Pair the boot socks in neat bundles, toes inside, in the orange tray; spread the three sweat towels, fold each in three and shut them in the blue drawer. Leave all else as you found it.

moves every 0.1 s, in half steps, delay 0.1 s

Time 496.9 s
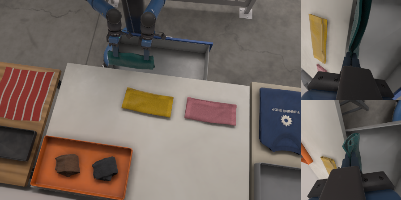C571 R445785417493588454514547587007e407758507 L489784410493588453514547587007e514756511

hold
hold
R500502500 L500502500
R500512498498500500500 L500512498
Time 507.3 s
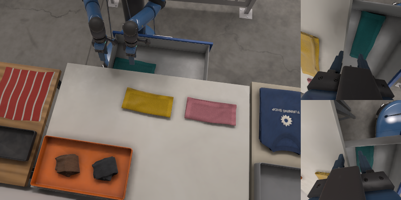C571 R421787410497598480515520597045e407757498 L464787403497598480515520597046e503757483

R436500430508502500500 L435500426506502499500
R439500431506500499500 L439500425508502498500
R439502431506500499500 L440500427508500500500
R440502429506500500500 L440500427506500500500
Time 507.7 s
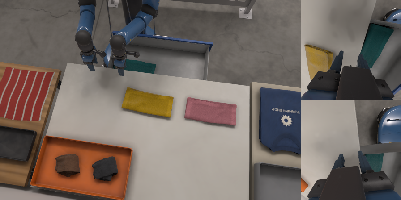C571 R409788397498599485516515598045e405753482 L451787389498599485516515598046e491750464

R442502426506500500500 L441502424504500501500
R442502426506500499500 L443502422504500501500
R445502430504500499500 L446504425506500499500
R457502445504500501500 L456502441504500499500
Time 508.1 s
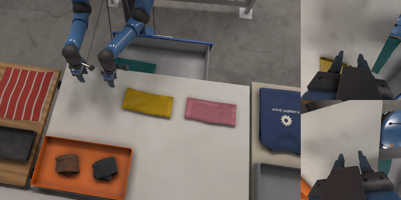C571 R395788379499600491516509598045e401745465 L437788370499600491516509598046e480738446

R472500464 L471500460502500501500
R487498483 L487500481
R497498497
hold
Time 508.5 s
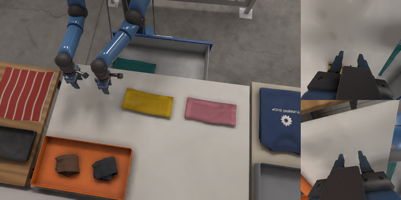C571 R392789375498600492516509598045e399741459 L435788366499600491516509598046e476731439

hold
hold
hold
B500502500
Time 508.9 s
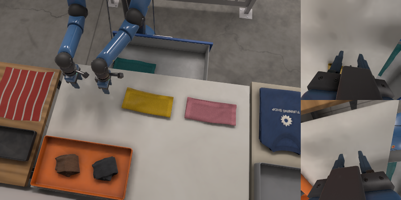C571 R392789375498600491516509598045e399741459 L435788366498600491516509598046e477731440

B500510500
R502498501 B499520500
R506498500500500500500 B499531500
B499540500
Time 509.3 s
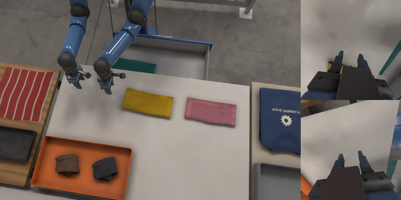C571 R399789374499600491516509598045e407741458 L441788365499600491516509598046e484731439

B499548500
B499553501
B499557501
B498559500
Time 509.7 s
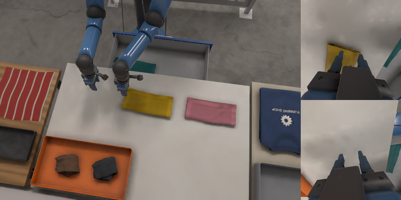C571 R423789371499600491516509598045e430741455 L466788362498600491516509598046e508731435

B498560499
B499559500
B499557501
B499552501
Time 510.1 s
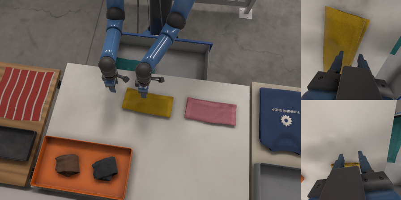C571 R450788367498600491516509598045e456741451 L493788358498600491516509598046e534731432

B499546500
B499538500
B499529500
B499519500
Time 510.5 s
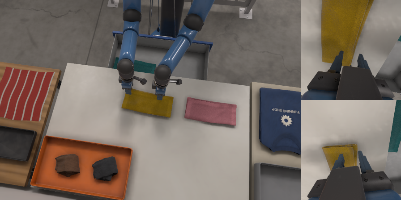C571 R469788365498600491516509598045e474741449 L512788356498600491516509598046e552731430

B500509500
L496500501500500498500
hold
hold
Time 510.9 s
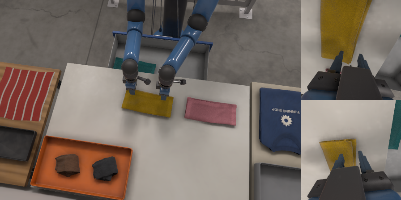C571 R469789364499600491516509598045e476741449 L512788355499600491516509598046e554731429

hold
hold
hold
L500498500
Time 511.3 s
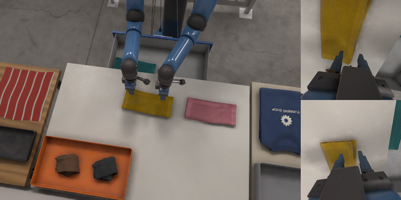C571 R470789364499600491516509598045e476741449 L513788355499600491516509598046e554731429

hold
hold
R499510502 L498510500
R501520506 L500520502
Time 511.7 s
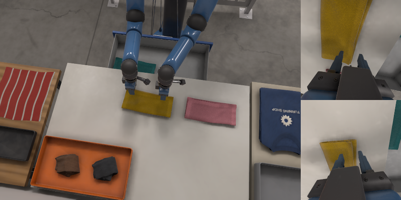C571 R469790365499600491516509598045e476741449 L512790355499600491516509598046e554731429

R501522506 L500524502
R500522506 L500524502
R498524507 L499524502
R498524507 L499524502
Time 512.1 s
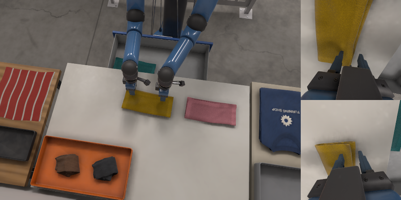C571 R469795366499600491516509598045e476742450 L512795356499600491516509598046e554731429

R499516502 L498518500
R500510500 L500512500
R500508500 L500506500
R500508500 L500506500
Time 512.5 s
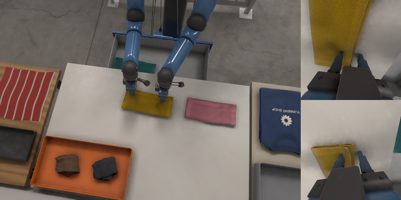C571 R469798366499600491516509598045e476742451 L512798356499600491516509598046e553731429

R500506500
hold
hold
R503504512 L503504512
R504504524 L504504526
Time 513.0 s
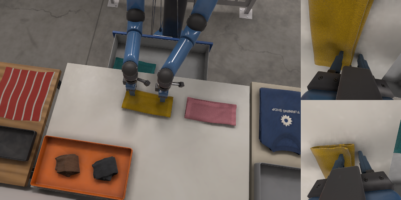C571 R469798366498600491516510598045e476743452 L512798356499600491516510598046e554732430

R506504538 L506504540
R508504549 L509504553
R509506553 L511504559
R509506553 L510504557
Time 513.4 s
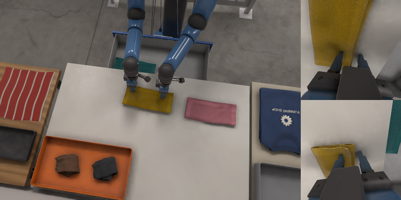C571 R470798374498600490516510598046e477748461 L513798365498600490516510598047e558740439

R509504551 L510504555
R507504552 L510504557
R507506552 L509504558
R509506551500500500500 L508506556500500500500
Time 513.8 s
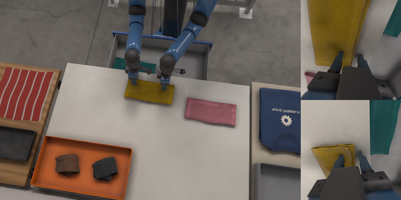C571 R472798385498599490516510598046e478753471 L515798377498600490516510598047e562747449

R508508547488500503500 L508508549488500501500
R506512540476500504500 L509510543474500504500
R506512533468500504500 L507512537468500506500
R505512530467500506500 L506510532466500505500
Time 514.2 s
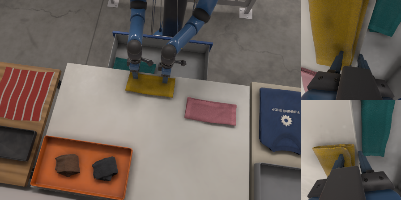C571 R474799394496597476515524596046e480757489 L517799386496597476515524596047e570754464

R504512524468500506500 L504510526466500505500
R503512518468500504500 L503512520468500504500
R502512516466500505500 L502510516466500505500
R502510514468500506500 L503508514468500506500
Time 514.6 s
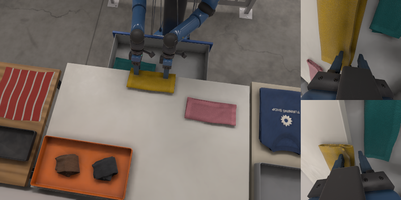C571 R474800399492586449513552584046e480758508 L517800392492585449513552584047e579757477

R501508510482500503500 L502506510483500504500
L501504506494500501500
hold
hold
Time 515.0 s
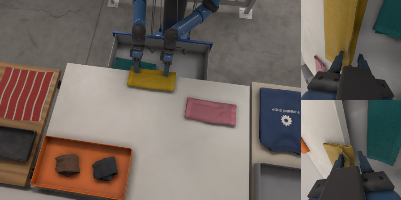C571 R475800400491581441513559580046e480757514 L518801393491580441512560579047e583758481

L500504500
R500504500502500500494 L500504500502500500494
R500504498 L499502496
R499502496 L499500494
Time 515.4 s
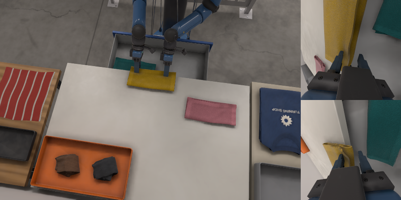C571 R475800400491581441513559580046e480757514 L518801393491580441512560579044e582758480

R499500494502500501494 L499500494502500500494
R498500492 L500498492
R500500492502500500494 L500498492502500500494
R499498490 L500496492
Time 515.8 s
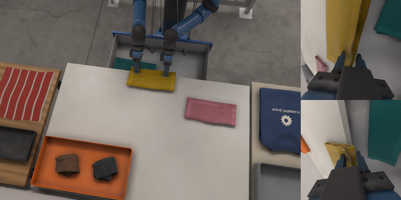C571 R474799398491580441513559579029e480757512 L517799391491580441512559579029e581758479

R498498492502500500494 L500496492502500500494
R499496494 L498494492
R499496494502500500494 L499496494500500500494
R500498494 L499498494
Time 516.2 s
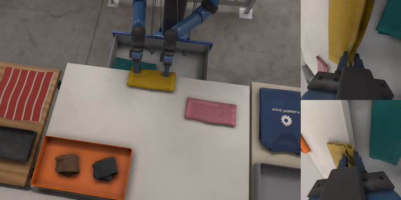C571 R474798397491581442513559580019e480757511 L517798390490581442513559580018e581758479

R501500496500500500494 L501500496500500500494
R500500498
R500502500500500500495 L500502500502500500496
hold
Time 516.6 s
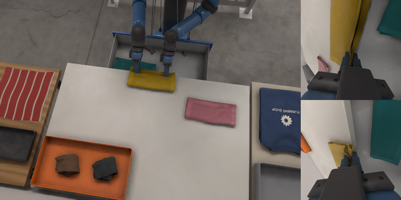C571 R474797396491580441513559579010e480757510 L517798389490581442512559580011e580757478

R500506502502500500497 L500502502500500498497
hold
L500504502502500500500
hold
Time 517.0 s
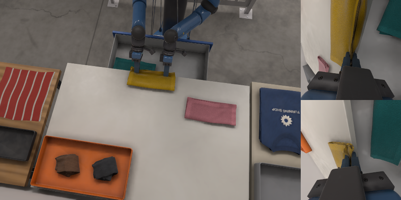C571 R474797396491580441513559579009e480757510 L517798389491580441513560579009e580757478

R500506502502500500497 L502504500502500500497
R500502502 L500500500502500500495
R500490506 L501488504
R500474508504500501500 L501474510
